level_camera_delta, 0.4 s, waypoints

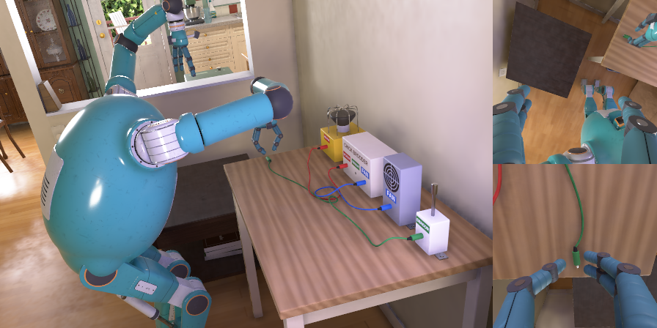R 0 608 1418, 0 100 0, -98 0 -22, 26, tips 0 -22 145, 12 21 146, -12 21 146. L -273 309 1558, 0 100 0, 49 0 -87, 126, tips 0 75 145, 12 -74 147, -12 -74 147. Base. Camera 665, -6 42 90, 99 13 0

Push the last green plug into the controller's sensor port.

R497523505499493500485t500506498i500495499m500495499
